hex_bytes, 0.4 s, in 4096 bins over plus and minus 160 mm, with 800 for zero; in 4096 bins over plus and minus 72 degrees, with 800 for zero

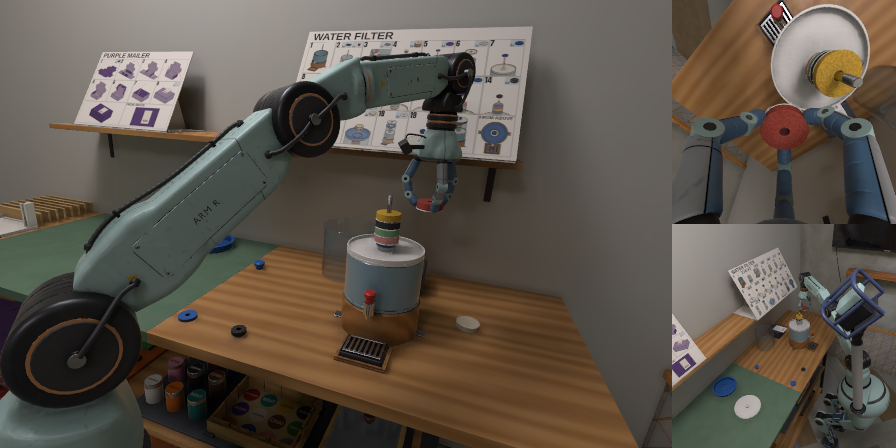R 209 166 738, -1 100 1, -2 -1 100, 48, tips 0 -32 146, 28 16 146, -27 16 146. Base. Camera 484, 2 29 96, 100 -5 0

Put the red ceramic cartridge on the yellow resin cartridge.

A148DA6B78147FA845C3E800800800800800800800800800800800800
